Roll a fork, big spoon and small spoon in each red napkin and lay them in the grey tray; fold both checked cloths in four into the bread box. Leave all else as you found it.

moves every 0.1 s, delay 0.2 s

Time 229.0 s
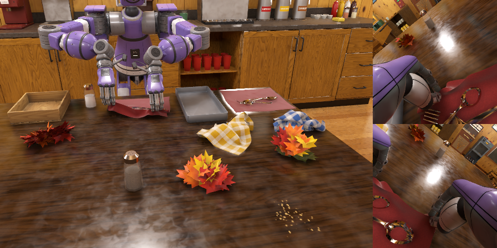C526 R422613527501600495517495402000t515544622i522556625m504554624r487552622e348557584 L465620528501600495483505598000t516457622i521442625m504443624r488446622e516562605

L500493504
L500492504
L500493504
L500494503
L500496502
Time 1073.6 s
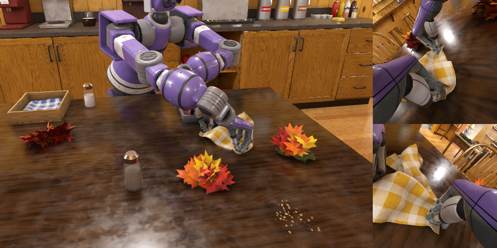C526 R541625456506600502588493547000t514547625i524548625m504547625r488547622e468568492 L517626487506600495416508554000t516454622i521445625m504446624r488449621e544571558

R500502500m501493497 L500502500
R500499500 L500500500
R500497500 L500497500501500501500
R499494500 L500494501
R499491500501500501500 L500491501501500500500
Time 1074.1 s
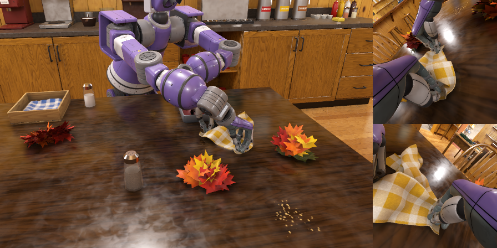C526 R541625456506600502588494547000t513548624i521550626m503548626r488547622e467568492 L517626487505600495416507554000t516454622i521445625m503446624r488449621e544571558

R499491499 L499491500501500500500
R500493501 L499492500
R499494500t504517493i498488495m501495497r500502500 L499493501t501489495i499508497m501502499r500498500
R499494500t503501498i499500499m500507500r499511501 L499494501t500502499i500499499m501495500r500491501
R499495501t502484501i501514500m500515499r499523502 L499495502t500517502i500489500m500487501r500487500
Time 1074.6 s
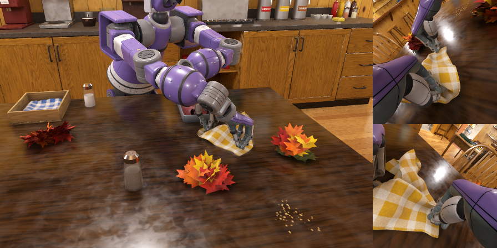C526 R540621456505600503588494547000t513548624i521550626m503548626r488547622e466566491 L517622488505600497416506554000t516453622i521445625m503446624r488449621e545569558

R499496501t503477501i500517501m501519500r500516500 L499496502t499523503i500488501m500487501r500484500
R498495500t502479501i500515500m500515500r501508499 L499495501t500520503i500488501m500488501
R498495500t500487500i500509500m501509500r501505499 L499495501m500494500r500493500
R499495500i500503499m500503500 L498495501t500503500i500497500m500498500
R499495501t500497500 L498495501
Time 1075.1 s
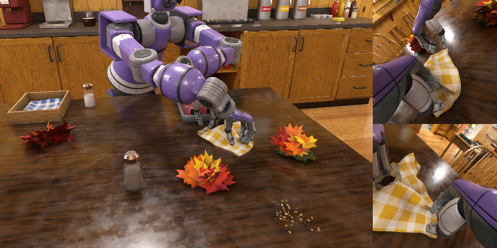C526 R539619457505600503588494547025t515528625i521567626m504568626r488566622e464565489 L516619488505600497416506554028t515475625i521432625m504431625r487431622e545568558

R499495501 L499495501
R499496500 L499496501
R499497500 L499497501
R500498500
R500499500 L500499500
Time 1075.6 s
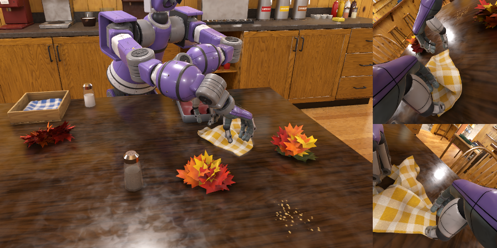C526 R539616457505600503588494547031t515524624i521569625m504570626r488570622e462565488 L515616489505600497416506554030t515476625i521431625m504430625r487430622e545567558

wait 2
R500500500
hold
R500502500 L500502500
R500505499 L500505501
R500509498499500500500 L500509501
R501512498 L500512501e500503501
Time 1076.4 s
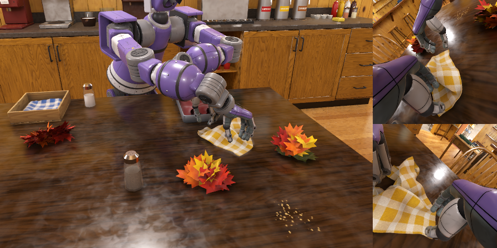C526 R539616457505600503588494547031t515524624i521569625m504570626r488570622e461564488 L515616489505600497416506554030t515476625i521431625m504430625r487430622e545566558

R500514498 L500514501501501501500
R500515499 L500514501
R500512499 L500512501500500500500
R500507499 L500507501
hold
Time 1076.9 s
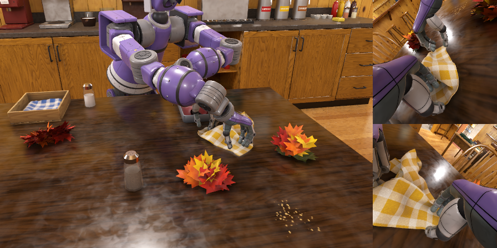C526 R539621456505600503588494547031t515524624i521569625m504570626r488570622e464567490 L515622490504600498417505555030t515476625i521430625m504430625r487430622e545569559

R500501500 L500501500
hold
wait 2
R500501500
R500502500 L500501500
R500503500 L500503500
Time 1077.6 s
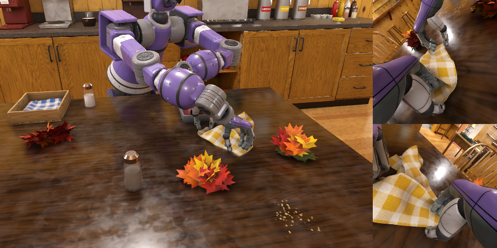C526 R539624456505600502588494547031t515524624i521569625m504570626r488570622e465568491 L515624490504600497417505555030t515476625i521430625m504430625r487430622e545570559

R500503500 L500504500
R500503500 L500503500
R500502500 L500502500
hold
Lt500501500
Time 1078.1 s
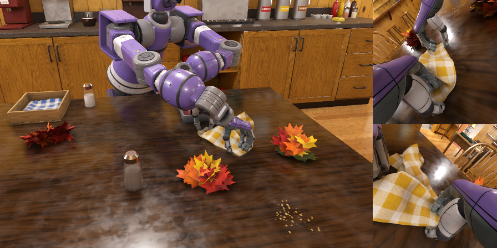C526 R539625456505600502588494547031t515524624i521569625m504570626r488570622e466568491 L515625490504600497417505555030t515476624i521430625m504430625r487430622e545571559

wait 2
R500502500 L500502500
R500503500 L500503500
hold
R500504500 L500504500t500502500
Rt501504500i500498500m500498500r500499500 Lt500499500i500502500m500501500r500505500
Rt501508499i500496499m500497499 Lt501493499i500505499m500502499r500506500
Rt501511498i500494499m500497499 Lt501487497i500508498m500504499
Rt500501500i500501500m501500500 Lt502486497i500507498m500504499r500503500
R501504500500500500500t500499500i500501500m501500500r500498500 L502504499t502483495i500508498m500505499r500502500
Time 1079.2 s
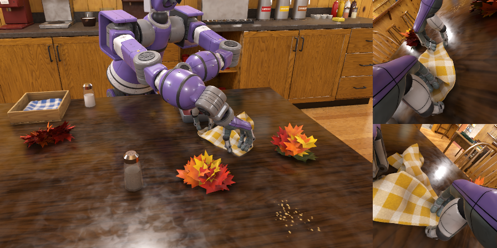C526 R539625456505600502588495547028t515525624i521568625m504568625r488569622e467568491 L515625490504600497417505555028t515475624i521432625m504431625r487433622e545571559

Rt500502500i500499500m500499500r500493500 Lt501490497m500504499r500502500
Rt500508498i500495499m500497499 L500502500t500496500i500503500r500503500
Rt501512497i500493499m500496499 L500503500t500503502i500500501m500501501r500503500
R500504500t499497501i500502501m500500501r500503500 L500504500t499505502i500499501r500503500
Rt499491502 Lt500505502r500503500
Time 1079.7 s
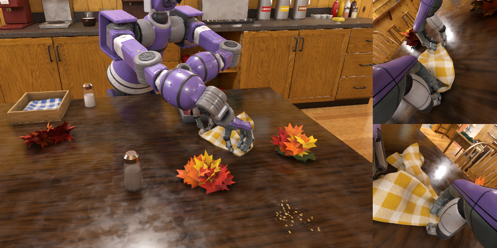C526 R539626456505600502588495547017t515533623i521563624m504565625r488563622e467568492 L515626490505600497417505555004t516459621i521441623m504438623r487438622e545571559

R500504500t499487503i500506501m500503501 Lt499505502i500498501
Rt499488503 Lt499506502i500497501
Rt500497502i500498500m500499500r500495500 Lm500499501
Rt500503500i500495499m500497499r500493500 Lt499508502i500496501m500498501r500497500
Rt501508498i500492498m500496499 Lt499510502i500495501m500497501r500494500
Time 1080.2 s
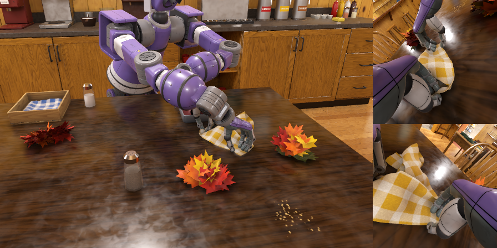C526 R540626456505600502588494547020t515532623i521567625m504566625r488566622e467568492 L515626490505600497417506555006t516461622i521441624m504438624r488442622e545571559

R499505499m500496499 Lr500494500
Rt501509497i500494498m500497499 Lt499509503i500497501m500499501r500498500
Rm500497500r500499500 L500504501t500504502i500499501r500504500
Rt500504499i500498500 Lt500498500i500502500m500501500
Rt500502500r500499500 Lt501493498i500506498m500502499r500504500
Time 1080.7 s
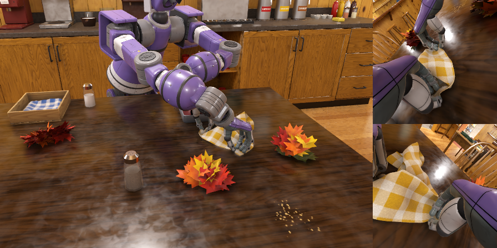C526 R539626456505600502588495547004t516540621i521558623m504561623r488560622e467568492 L515626489505600497417506555011t515463622i521437625m504437625r487436622e545571559

R499504500t499498501i500501501r500498500 Lt500495499i500505499
Rt499496502 L500504500t500498500i500502500m500501500
R499505499t499495502i500502501m500501501r500498500 Lt500502501i500499501
Rt499494502i500503501 L500504500t500503501r500501500
Lt500499500i500501500m500501500
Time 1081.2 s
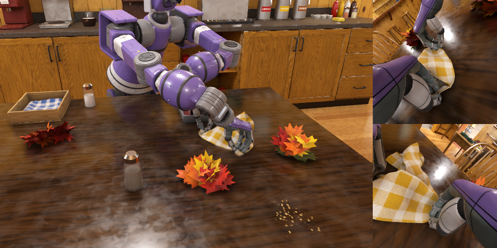C526 R539626456505600502588494547001t516542621i521556623m504559624r488557622e467568492 L515626490505600497417506555004t516460622i521442624m504439624r487441622e545571559

Lt500499500r500502500
Rt500499501i500500501m500499501 L500505500t501494498i500503499m500502500r500501500
R499504499t500505499i500496500m500498500 Lt501488496i500507498m500504499r500501500
Rt501509496i500494498m500496499 L500504500t501489496
R499505499t500508497r500498500
Rt501508497i499494498m500497499 Lt501488495i499508497m500503499r500501500
Rt501508497m500498500 Li499509497
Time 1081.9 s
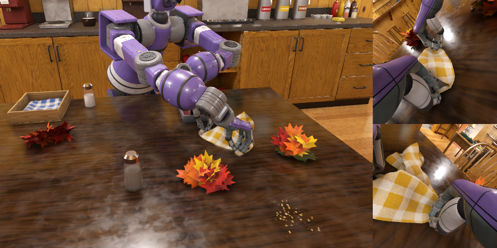C526 R539626456505600502588494547000t516543621i521555624m504558624r488556622e468568492 L515626490505600497417506555001t516458622i521442624m504441624r488443622e545571559

Rm500498500 L500505500t501487495
Rt501507497r500499500
R499505499t502509497i500492498m500498500 Lr500501500
Ri500492497r500499500 L500504500
Rt502510496i500492497m500498499r500499500
Rt502511496i500491497m500497499r500498500
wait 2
R499505500t502511495i499490496m500497499r500499499
R500501499500500500500t500493503i500501501m500501502r500497500 L500501499500500500500
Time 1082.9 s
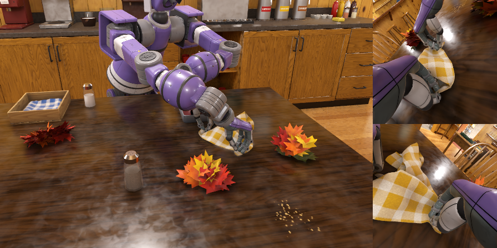C526 R539626456506600502588494547000t515546621i521554624m504553623r488552622e468568492 L515626490505600497417506555000t515457622i521442624m504443623r488445622e545571559

Rt500496503i500498501m500498502r500495500
L500501500t502488495i500510497m500503500
Rt500501501i500496500m500496500
Rt500502501i499494499m500495500
Rt500503501m500495500 Lt502487495i499511497r500501500
Rt500504500i499493498
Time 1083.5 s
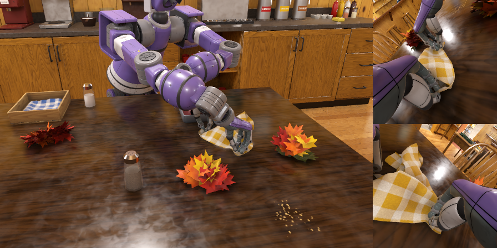C526 R540625456506600502588494547000t515543624i522554626m504551626r488547622e467568492 L515626490505600496417506555000t516456622i522442625m504444624r488445622e545571559

Rt501508497i499492497m500497498 Lm500503499
Rt502518493i499486494m500493496 Lt502486494i499512496r500502500
Rt503525490i498482493m501491496
R500504500m501492496 L500503500m501503499
L500504500
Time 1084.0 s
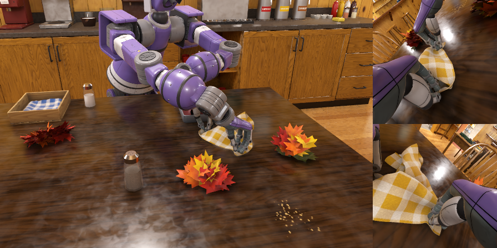C526 R539625455506600502588494547000t515545625i522552626m504548626r488547622e467568492 L515626490505600496417506555000t516456622i521442625m504445624r488446622e545571559

Rt503521491 Lt502485494
R500504500 Lm500503499
L500504500
R500505500
hold
hold
Lm500504498
R500504500
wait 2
R500505500
hold
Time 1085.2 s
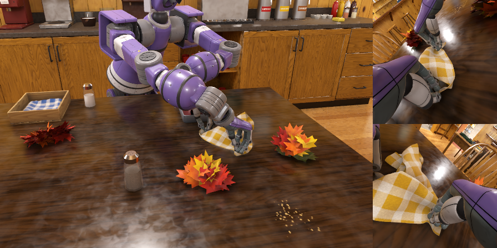C526 R540626456506600502588494547000t514547624i522552626m503545625r488547622e468568492 L515626490505600496417506555000t516456622i522443625m504445624r488447622e545571559

hold
R500504500
R500502500
R500499500
R500496500
R500494500
R500492500
R500493500500500501500t503510495i499493497m500502499r499506501
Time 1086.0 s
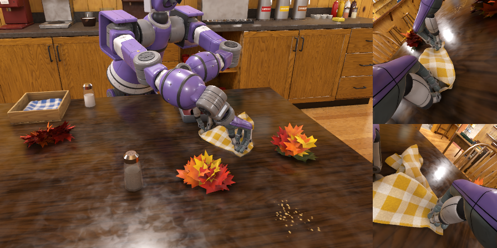C526 R540624456506600502588494547000t514548624i522552626m503545625r488547622e467568491 L515626489505600496417506555000t516456622i522443625m504445624r488447622e545571559

R501494500500499501500t502491500i500507500m500515501r499515501
R501496501500499501500t501481501i500516500m500521502r499523500
R501496501500499501500t501477501i500516499m500523503r500518499
R500496500t500481500i499513499m501513500r501510499
R501496501499499501500m501506499r501504500
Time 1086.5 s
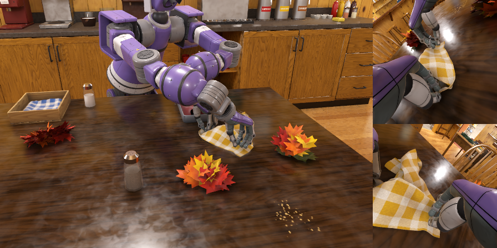C526 R540621456504600502588495548010t515537625i522562626m503562626r487565622e466566491 L515626489505600496417506555000t516456622i522443625m504445624r488447622e545571559

R500497501499499502500r500502500
R500497501
R501496500500499501500
R501496500
R501496501500499501500
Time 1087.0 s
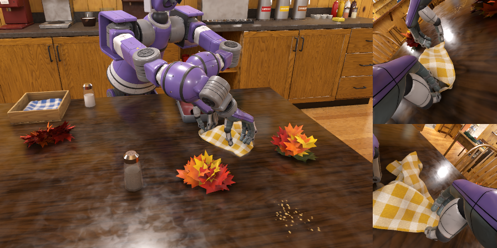C526 R540619457502600501587498549033t515523624i521571625m504571625r487572622e466565491 L515626489505600496417506555000t516456622i522443625m504445624r488447622e545571559

R500498500
R501498500
R500499500500500501500
hold
hold
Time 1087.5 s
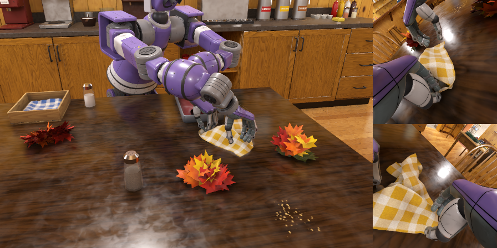C526 R540617457501600501587499550034t515523624i521571625m504571625r487572622e468564491 L515626489505600496417506555000t516456622i522443625m504445624r488447622e545571559

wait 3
R501501500
hold
hold
R500501499
hold
Rt500501500i500498500m500499500r500499500
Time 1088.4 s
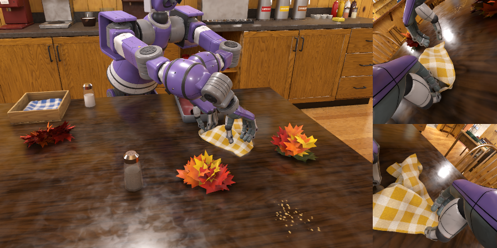C526 R540617457500600501587500550034t515523624i521571625m504571625r487572622e468563492 L515626489505600496417506555000t516456622i522443625m504445624r488447622e545571559

Rt500504500
R500499499t500501500 L500503500
R500497499t500503500i500498500m500498500 L500501500
R500496500t500499500i501500500m500499500 L500498500
R500496500499500499500i500501500m499500500 L500495500501500501500r500501500
R500495500i500501500m500501500 L500493501
R499495500 L500491501501500500500
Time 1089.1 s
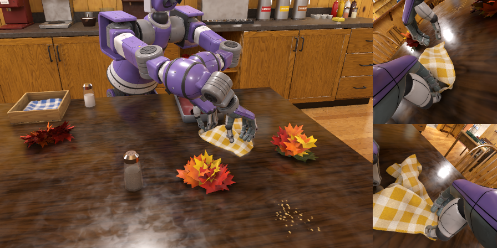C526 R540617457500600501587500550028t516525624i521569625m504569625r487571622e468563491 L515626489505600496417506555000t516456622i522442625m504445624r488447622e545571559

R500494500 L500491502i498513495
R500495501 L500489505
R499495502 L500487508i499513495
R498495502 L499486509
R498495502 L498485511
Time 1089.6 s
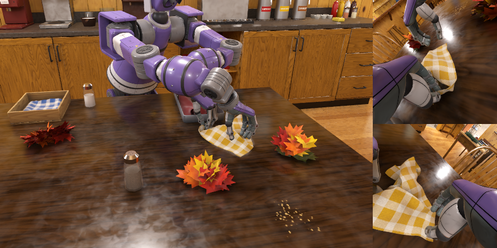C526 R540614457501600500587499550031t515524624i521570625m504570625r487571622e466562490 L515621491504600498417505555000t515455622i520442626m504445624r488448622e546569559

R499495502 L498484512e507490503
R499495503 L499485512e507484502
R498496504 L499487513501498500500e506480501
R498497505500501500500 L499488515501497500500e505479501
R497498506500502500500 L499491516501495500500e504481501
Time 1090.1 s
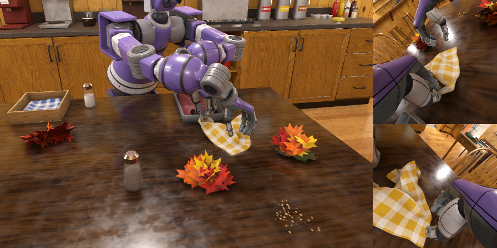C526 R539611458501600500587499550031t515524624i521570625m504570625r487571622e462562488 L515613496504600497417505555000t516456622i522442626m504445624r488448622e549565561

R496499507500502500500 L499493517500493500500e502482500
R496500508501502500500 L499495518500492500500e503483501
R496500509501503500500 L499495519500492500500e502483501
R495501509500503500500 L500496519501492500500e500483500
R495501509500503499500 L499496519501492500500e501483501
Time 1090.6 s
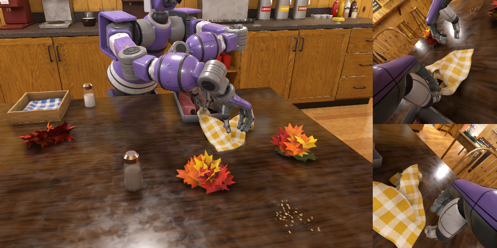C526 R538610461501600500588500548031t515524624i521570625m504570625r487571622e455562485 L514609504505600498412505548000t516456622i522442626m504445624r488448622e551555561

R496501508 L499496517501493500500e499486500
R497499507500502500500e490497497 L499496514501494500500e500489501
R498500505e493496498 L500498510500495500500e499491500
R498500503500501500500 L500499507500497500500e499493500
Le499495500
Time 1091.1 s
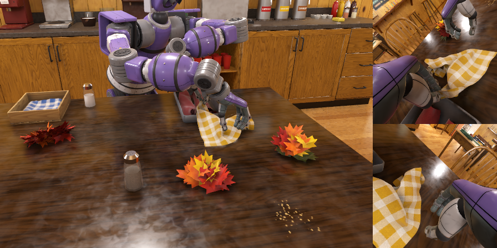C526 R535610466501600500590499543031t515524624i521570625m504570625r487571622e448563483 L514606515505600499406505534000t516456622i522442626m504445624r488448622e551547561

hold
hold
hold
hold
hold
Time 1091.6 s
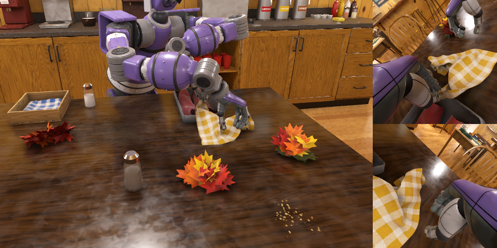C526 R535610467501600500591499542031t515524624i521570625m504570625r487571622e447562483 L514606516505600499405505532000t516456622i522442626m504445624r488448622e551545562

R498501501500502500500
R494503502500504500500
R488506503501507500500
R483509504501510500500
R478511505500513500500
R476512506500514499500
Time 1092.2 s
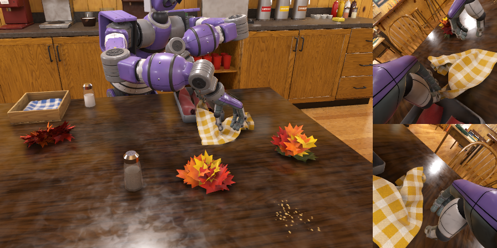C526 R532612468501600500594499535031t515524624i521570625m504570625r487571622e442563482 L514606516505600499405505532000t516456622i522442626m504445624r488448622e551545562

R477513507501514499500
R480512506501512500500
R486512504500509500500
R491513503500506500500
R495512501
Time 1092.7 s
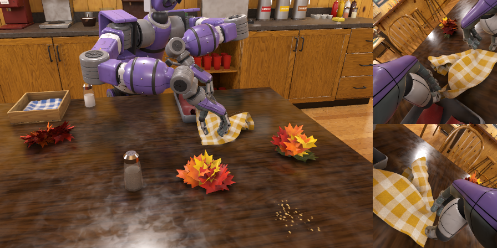C526 R520618471502600500599498512031t515524624i521570625m504570625r487571622e425564481 L514606516505600499405505532000t516456622i522442626m504445624r488448622e551545562

R498510500
R500507500
R501504500
R500502500
R500501500
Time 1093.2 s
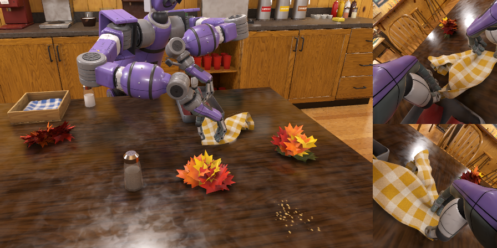C526 R519623471502600500600498508031t515524624i521570625m504570625r487571622e422566482 L514606516505600499405505532000t516456622i522442626m504445624r488448622e551545562

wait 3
R500501500
R500503500
R500504500
R500503500
R500502500
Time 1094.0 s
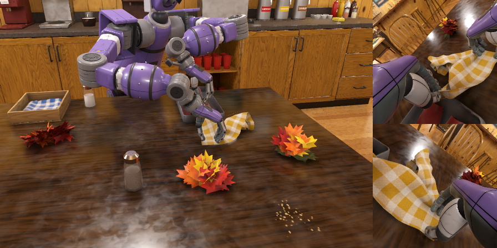C526 R519624471502600500600498508031t515524624i521570625m504570625r487571622e422567482 L514606516505600499405505532000t516456622i522442626m504445624r488448622e551545562

hold
hold
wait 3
R500500501
hold
hold
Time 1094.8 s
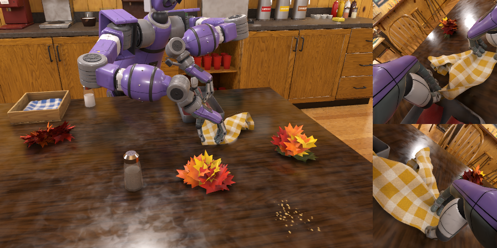C526 R519625471502600500600498508031t515524624i521570625m504570625r487571622e422567482 L514606516505600499405505532000t516456622i522442626m504445624r488448622e551545562

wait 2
R500502500
R500504500
R500505500
R499506500t500502500i500499500m500499500r500496500 L500500500
Rt500510498i500494499m500497499r500494500 L500500500
Rt501517496i500490498m500495498
R500505500t501520495i500490497m500494498r500497500
